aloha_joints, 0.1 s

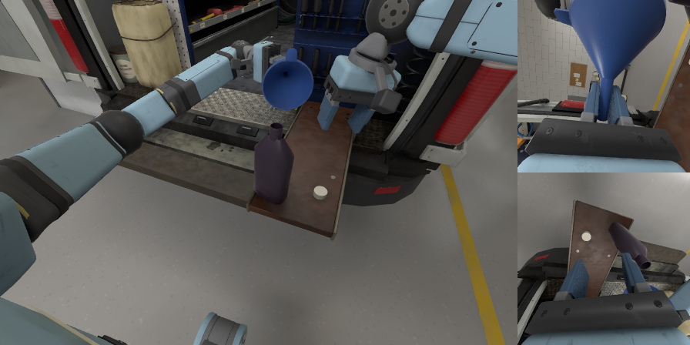R joints 103 17 -91 95 -74 82 -130, 543 28 296, -2 18 -98, -47 87 17, 54. L joints 69 29 -53 59 150 -88 12, 720 183 310, -34 -94 -1, 1 1 -100, 17. Torso joints 143. Camera 144 31 517, 67 27 -69, 38 -93 0
[1.212, 0.505, -0.931, 1.038, 2.613, -1.540, 0.207, 0.18, 1.794, 0.301, -1.582, 1.665, -1.292, 1.431, -2.265, 0.58, 0.143]

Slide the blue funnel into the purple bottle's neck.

[1.015, 0.525, -0.683, 1.217, 2.671, -1.471, 0.573, 0.00, 1.834, 0.290, -1.529, 1.672, -1.238, 1.400, -2.081, 0.43, 0.144]
